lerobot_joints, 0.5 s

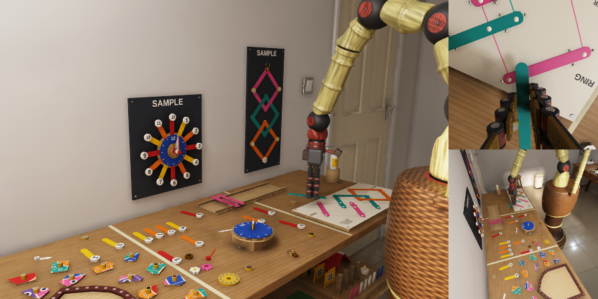R joints 5 23 42 91 1 23 -40, 552 -39 58, 1 1 -100, -56 83 0, 18. Torso joints 263. Base. Camera -344 1097 527, 77 -60 -21, -62 -79 1
{"j1.pos": 4.7, "j2.pos": 22.9, "j3.pos": 41.9, "j4.pos": 91.1, "j5.pos": 1.2, "j6.pos": 23.1, "j7.pos": -39.7, "grip.pos": 14, "t1.pos": 263.2, "forward.pos": 0.0, "left.pos": 0.0, "turn_left.pos": 0.0}

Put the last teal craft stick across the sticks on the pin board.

{"j1.pos": 18.4, "j2.pos": 15.0, "j3.pos": 46.5, "j4.pos": 101.9, "j5.pos": 0.4, "j6.pos": 16.0, "j7.pos": -67.0, "grip.pos": 12, "t1.pos": 263.2, "forward.pos": 0.2, "left.pos": 0.1, "turn_left.pos": 0.0}
